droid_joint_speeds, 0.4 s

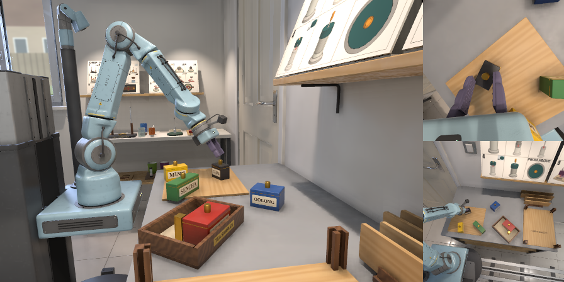R joints -33 13 -42 135 -44 5 -119, 480 -78 101, 49 -26 -83, -47 -88 0, 34. Torso joints 360. Base. Camera 333 -955 291, 14 98 -16, 99 -15 -2

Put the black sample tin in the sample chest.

[-0.01, 0.05, -0.01, 0.00, -0.04, -0.05, 0.08, 0.53, 0.000, 0.000, 0.000, 0.000]
